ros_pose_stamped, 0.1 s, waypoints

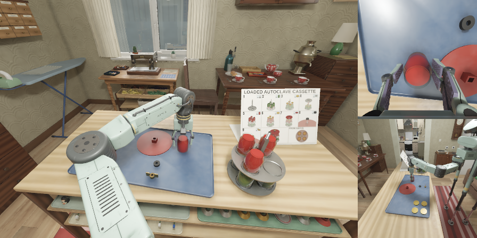R 766 24 60, 0 0 -100, -3 100 0, 68. Base. Camera 244 6 558, 82 6 -57, 7 -100 0
pose: {position: {x: 0.7657, y: 0.0243, z: 0.0595}, orientation: {x: -0.017, y: 1.000, z: 0.001, w: 0.001}}
gripper: {position: 0.0678}
base: {forward: 0.0000, left: 0.0000, turn_left: 0.000}

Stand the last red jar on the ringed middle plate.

pose: {position: {x: 0.7657, y: 0.0243, z: 0.0598}, orientation: {x: -0.016, y: 1.000, z: 0.001, w: 0.001}}
gripper: {position: 0.0277}
